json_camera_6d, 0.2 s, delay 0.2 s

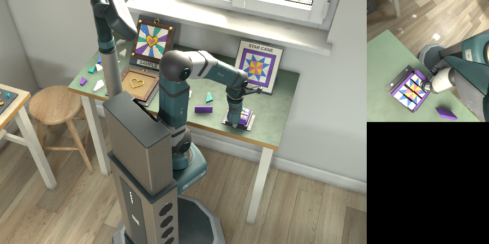R 222 -20 1703, 17 12 98, -26 96 -7, 0, tips 20 43 122, 18 60 109, 5 40 64. Base. Camera 2108, 0 -66 -75
{"arm": {"position": [0.222, -0.020, 1.703], "rotation": [0.949, 0.243, -0.199, -0.261, 0.963, -0.068], "gripper": 0.000, "thumb": [0.020, 0.043, 0.122], "index": [0.018, 0.060, 0.109], "middle": [0.005, 0.040, 0.064]}, "base": [0.000, 0.000, 0.000]}

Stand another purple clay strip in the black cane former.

{"arm": {"position": [0.224, -0.023, 1.710], "rotation": [0.949, 0.245, -0.197, -0.263, 0.962, -0.071], "gripper": 0.000, "thumb": [0.021, 0.047, 0.120], "index": [0.018, 0.058, 0.108], "middle": [0.006, 0.041, 0.064]}, "base": [0.000, 0.000, 0.000]}
